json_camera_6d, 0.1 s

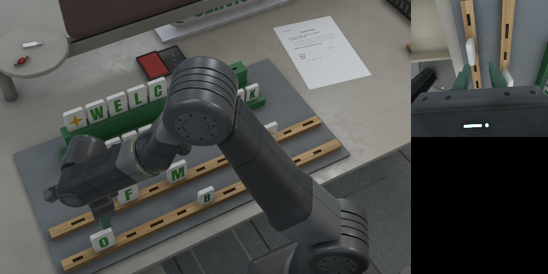R -234 180 1254, 0 62 79, -46 -70 55, 36. Base. Camera 1223, 0 -62 -78
{"arm": {"position": [-0.234, 0.180, 1.254], "rotation": [-0.887, 0.365, -0.283, -0.461, -0.696, 0.550], "gripper": 0.036}, "base": [0.000, 0.000, 0.000]}

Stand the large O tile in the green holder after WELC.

{"arm": {"position": [-0.240, 0.206, 1.250], "rotation": [-0.887, 0.363, -0.286, -0.462, -0.694, 0.552], "gripper": 0.036}, "base": [0.000, 0.000, 0.000]}
